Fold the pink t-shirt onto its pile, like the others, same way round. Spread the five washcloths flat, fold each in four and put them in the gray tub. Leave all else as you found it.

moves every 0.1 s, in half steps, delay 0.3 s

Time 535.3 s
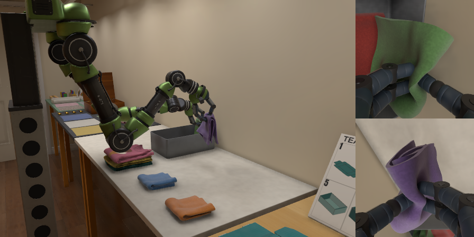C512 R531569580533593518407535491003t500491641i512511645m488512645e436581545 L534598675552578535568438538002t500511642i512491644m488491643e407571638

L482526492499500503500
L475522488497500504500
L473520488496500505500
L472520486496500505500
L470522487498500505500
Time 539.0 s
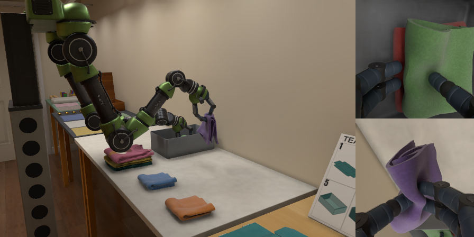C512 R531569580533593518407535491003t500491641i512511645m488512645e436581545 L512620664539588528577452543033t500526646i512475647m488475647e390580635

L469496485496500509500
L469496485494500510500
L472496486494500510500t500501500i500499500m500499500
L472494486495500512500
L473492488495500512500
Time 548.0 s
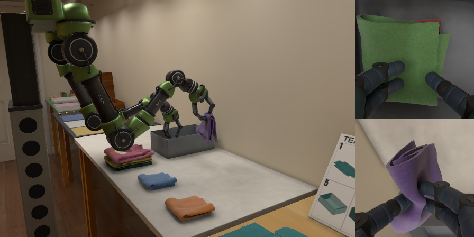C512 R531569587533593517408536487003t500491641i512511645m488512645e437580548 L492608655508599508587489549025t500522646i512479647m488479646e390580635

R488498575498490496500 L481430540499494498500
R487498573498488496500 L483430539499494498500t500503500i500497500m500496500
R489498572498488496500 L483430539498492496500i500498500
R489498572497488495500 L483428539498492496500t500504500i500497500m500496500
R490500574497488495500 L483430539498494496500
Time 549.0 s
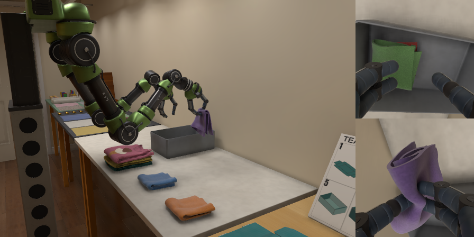C512 R528569618535592518413539471003t500491641i512511645m488511645e439576560 L486579672513599506581486557041t500530646i512472647m488472647e397576642

R486502578497496495500 L483484548494490497500
R488502577497496495500 L480484547494490497500
R488502577497494495500 L480484547495490498500
R488502579497494495500i500480490 L480484547495492498500
R488502577497496495500 L483484548495492498500
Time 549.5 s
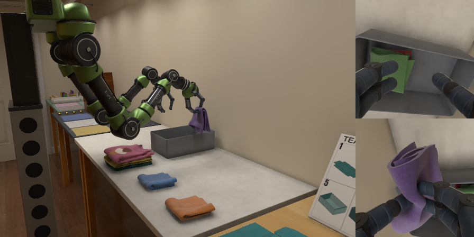C512 R525570635537591517415541467003t500491641i512511645m488511645e439573569 L482575683514599502577488563041t500530646i512472647m488471647e397575647

R488502577497496495500 L483484548494492497500
R488502577497496495500 L482484546494492497500
R488502577497496495500 L480484547494490497500
R488500577497496495500 L480484547494490497500
R488502577499494494500 L482484546495492498500
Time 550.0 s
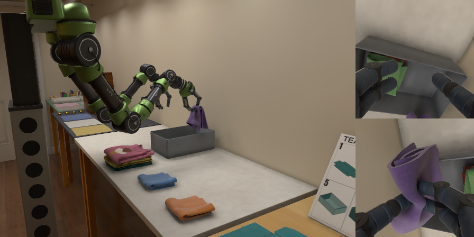C512 R523571652540590515417543464003t500491641i512511644m488511645e440568578 L479572693516599498572489568041t500530646i512472647m488471647e398574653

R488502577499494494500 L482484546495492498500
R489500563 L484486538496494497500
R492500536498498496500
R496498514 L495494507499498498500
hold
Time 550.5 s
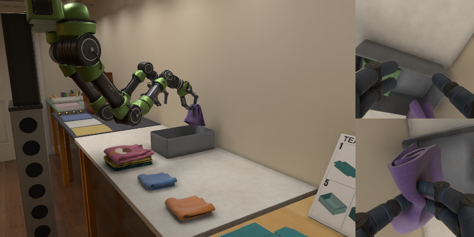C512 R521572669543589515420545460003t500491641i512511644m488511645e440562587 L475569704518598495568492573041t500530646i512472647m488471647e398572659

hold
hold
hold
hold
R500498496 L500498496
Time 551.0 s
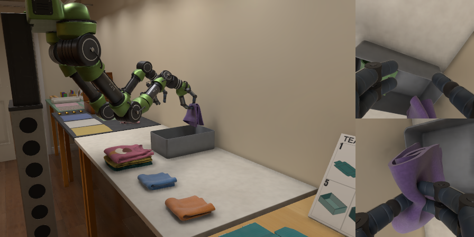C512 R520572673544589514421545459003t500491641i512511644m488511645e440561588 L474568706519598494567492574041t500530646i512472647m488471647e398572660

hold
hold
R500498496
hold
hold
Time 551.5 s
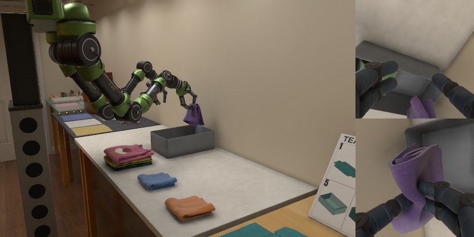C512 R520572673544589514421545459003t500491641i512511644m488511645e440561588 L474568706519598494567492574041t500530646i512472647m488471647e398572660

hold
R501518497
R504538498503500496500
R506554499502500495500
R507556501503500494500
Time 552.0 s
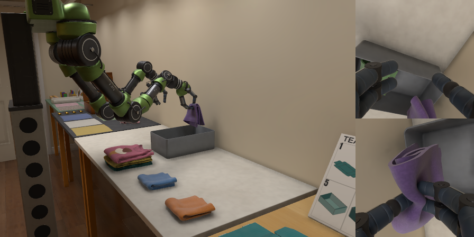C512 R521572673544589515421546459003t500491641i512511644m488511645e440561588 L474568705519598494567492574041t500530646i512472647m488471647e398572660

R507556501503498494500
R508556502503498494500
R512552505503500494500
R517548507504500491500
R520544507506500490500
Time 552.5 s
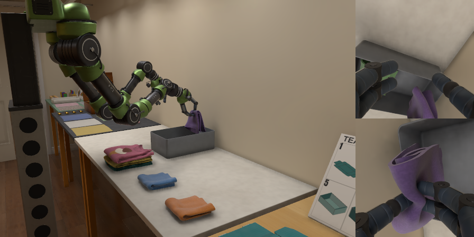C512 R522584673547587516423549460003t500491642i512511644m488511645e438564585 L474568705519598494567492574041t500530646i512472647m488471647e398572660

R520542507505498488500
R521542509505498488500
R521542509505500488500
R521542509508500489500
R520540507506500490500
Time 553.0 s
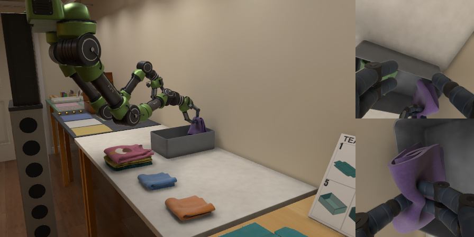C512 R527595676553583519426556462003t500490642i512510644m488511645e438564585 L474568705519598494567492574041t500530646i512472647m488471647e398572660

R512536505
R503532501t500524486
R495530496
R492530493
R489526492
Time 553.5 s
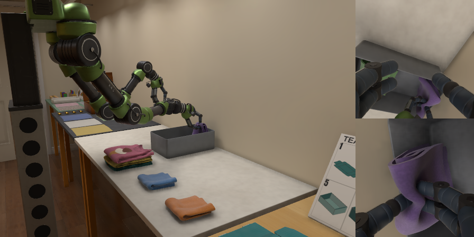C512 R531603678557579521429561464003t500490642i512510644m488511644e440563586 L474568705519598494567492574041t500530646i512472647m488471647e398572660

R485524490499500503500
R483522489497500506500
R482522487496500509500
R480524488496500509500
R479524486497500506500
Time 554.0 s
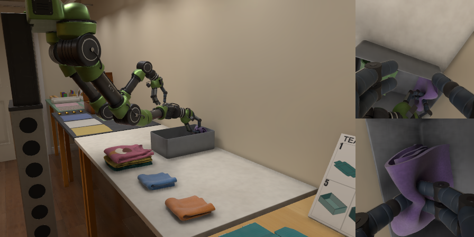C512 R528610677556580521429560463003t500490642i512510644m488511644e439564585 L474568705519598494567492574041t500530646i512472647m488471647e398572660

R479524486497500506500
R481522485495500507500
R479520486496500509500
R477518487496500509500
R474516487496498509500
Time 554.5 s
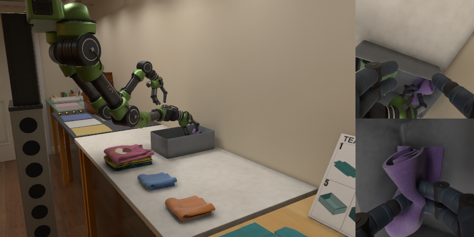C512 R524615674551584518425554462003t500491642i512510644m488511645e437565584 L474568705519598494567492574041t500530646i512472647m488471647e398572660

R474516487497498506500
R475516484497500506500
R475516484495500507500
R476516486495500507500
R476516486495500507500
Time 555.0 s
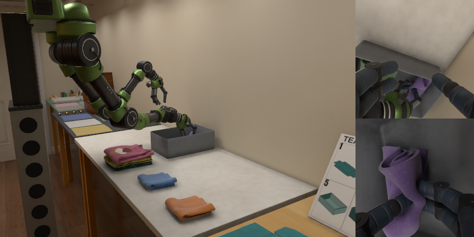C512 R519619672546587516422549460003t500491642i512511644m488511645e435568582 L474568705519598494567492574041t500530646i512472647m488471647e398572660

R484510491m500479490
R490504494499500503500i500480490
hold
hold
hold
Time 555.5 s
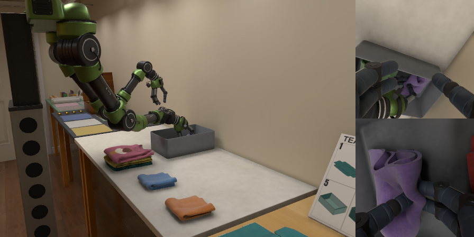C512 R515622670542590513420544459003t500491642i512511645m488511645e434569581 L474568705519598494567492574041t500530646i512472647m488471647e398572660

R494500494499500503500
R489502492497500504500
R485504490498500505500
R483504489498500505500
hold
R492500493497500504500t500523487
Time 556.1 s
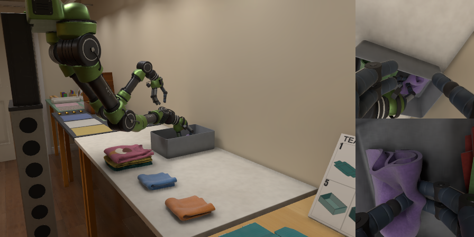C512 R514623669541590513419542459003t500491642i512511645m488511645e433570580 L474568705519598494567492574041t500530646i512472647m488471647e398572660

R495500496t500517492i500485494m500484493
Rt500501500i500498499m500497499
R496500497499500503500t500491503i500506501m500506501
Rt500488503i500508501m500507501
R498496496499500503500t500486503i500511501m500510501
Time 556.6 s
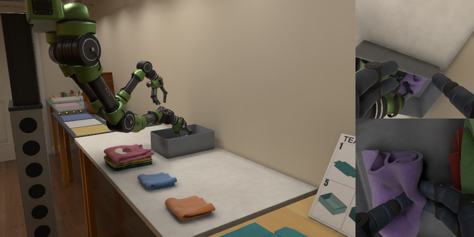C512 R512624668538592512418540458005t500490642i512512645m488512646e433570579 L474568705519598494567492574041t500530646i512472647m488471647e398572660

Rt500489502
R498496496t500492501i500507500m500507500
R497496495499500503500t500497500i500503500
R494488494497500504500m500502500
R492480493498500505500t500501500
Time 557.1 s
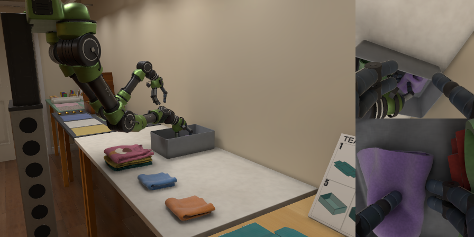C512 R512624668537592511418538458033t500474646i512524647m488523647e433570579 L474568705519598494567492574041t500530646i512472647m488471647e398572660

R490474494497498506500
R487472493497498506500t500501500
R487470493497500506500
R487468493497500506500t500499500i500501500
R492458493
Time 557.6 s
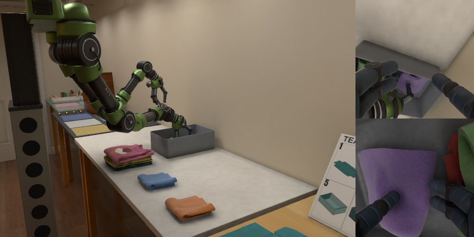C512 R510620667533594509416534457034t500474646i512525647m488525647e433570579 L474568705519598494567492574041t500530646i512472647m488471647e398572660

R493444495m500501500
R494436494i500501500
R494432494t500499500i500501500
R494432494i500501500m500501500
R495436496i500501500
